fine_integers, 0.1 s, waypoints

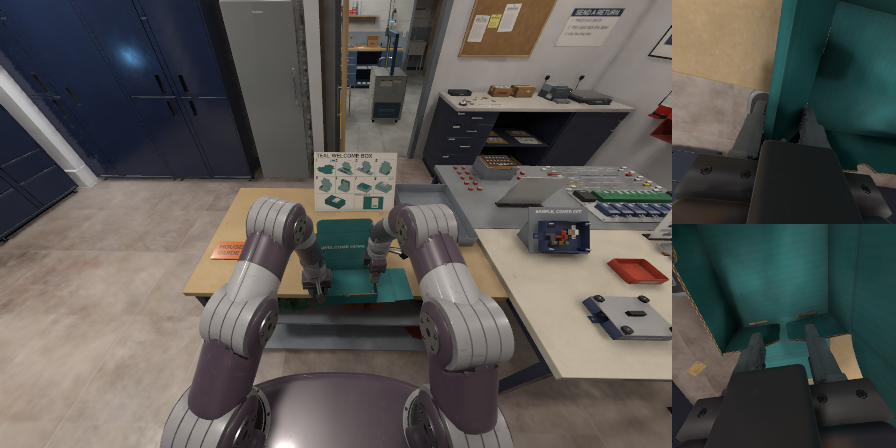R 498 -132 938, 2 0 -100, 100 6 2, 49. L 440 66 898, 5 -3 -100, 6 -100 4, 42. Base. Camera 23 2 1648, 72 1 -69, 1 -100 0
49818,-13205,93764,21413,22790,211,4873,44022,6609,89766,31044,932,737,4182,0,0,0

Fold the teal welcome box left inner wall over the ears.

49518,-13250,92703,21504,22833,136,4983,44163,7080,88560,31354,810,742,3180,0,-31,-2
